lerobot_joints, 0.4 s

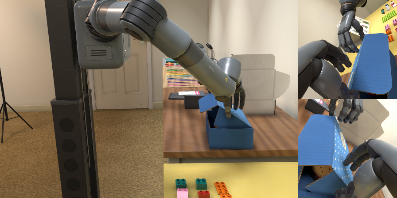R joints 63 78 -97 103 -23 21 89, 514 -143 924, 7 20 -98, 38 90 21, 49, tips 16 15 123, 27 81 125, 6 80 125, -16 80 121. L joints 60 75 -93 120 -11 0 76, 480 45 962, 19 -31 -93, -38 85 -36, 49, tips 16 -14 123, 27 -80 125, 6 -80 125, -16 -81 121. Torso joints 708. Base. Camera 297 -1220 1247, -7 97 -25, 100 6 -4
{"right_j1.pos": 63.0, "right_j2.pos": 77.8, "right_j3.pos": -96.7, "right_j4.pos": 102.9, "right_j5.pos": -23.2, "right_j6.pos": 21.4, "right_j7.pos": 89.3, "right_grip.pos": 52, "right_thumb_x.pos": 16.2, "right_thumb_y.pos": 14.7, "right_thumb_z.pos": 123.3, "right_index_x.pos": 26.7, "right_index_y.pos": 81.0, "right_index_z.pos": 124.6, "right_middle_x.pos": 5.6, "right_middle_y.pos": 80.4, "right_middle_z.pos": 124.6, "right_ring_x.pos": -15.6, "right_ring_y.pos": 80.5, "right_ring_z.pos": 120.8, "left_j1.pos": 60.0, "left_j2.pos": 75.1, "left_j3.pos": -93.2, "left_j4.pos": 119.8, "left_j5.pos": -10.6, "left_j6.pos": 0.3, "left_j7.pos": 76.5, "left_grip.pos": 51, "left_thumb_x.pos": 16.3, "left_thumb_y.pos": -14.2, "left_thumb_z.pos": 123.4, "left_index_x.pos": 26.5, "left_index_y.pos": -79.8, "left_index_z.pos": 124.6, "left_middle_x.pos": 5.6, "left_middle_y.pos": -80.4, "left_middle_z.pos": 124.6, "left_ring_x.pos": -15.6, "left_ring_y.pos": -80.7, "left_ring_z.pos": 120.9, "t1.pos": 708.2, "forward.pos": 0.0, "left.pos": 0.0, "turn_left.pos": 0.0}

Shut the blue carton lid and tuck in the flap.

{"right_j1.pos": 82.4, "right_j2.pos": 71.7, "right_j3.pos": -111.6, "right_j4.pos": 97.4, "right_j5.pos": -36.3, "right_j6.pos": 29.4, "right_j7.pos": 104.8, "right_grip.pos": 56, "right_thumb_x.pos": 17.3, "right_thumb_y.pos": 13.2, "right_thumb_z.pos": 123.3, "right_index_x.pos": 26.6, "right_index_y.pos": 82.5, "right_index_z.pos": 124.6, "right_middle_x.pos": 5.6, "right_middle_y.pos": 81.8, "right_middle_z.pos": 124.6, "right_ring_x.pos": -15.6, "right_ring_y.pos": 82.9, "right_ring_z.pos": 120.8, "left_j1.pos": 80.8, "left_j2.pos": 73.8, "left_j3.pos": -113.9, "left_j4.pos": 126.5, "left_j5.pos": -6.8, "left_j6.pos": 3.1, "left_j7.pos": 83.6, "left_grip.pos": 60, "left_thumb_x.pos": 16.3, "left_thumb_y.pos": -10.2, "left_thumb_z.pos": 123.4, "left_index_x.pos": 26.7, "left_index_y.pos": -84.3, "left_index_z.pos": 124.6, "left_middle_x.pos": 5.6, "left_middle_y.pos": -84.8, "left_middle_z.pos": 124.5, "left_ring_x.pos": -15.7, "left_ring_y.pos": -84.6, "left_ring_z.pos": 120.9, "t1.pos": 707.9, "forward.pos": -0.1, "left.pos": 0.0, "turn_left.pos": 0.0}
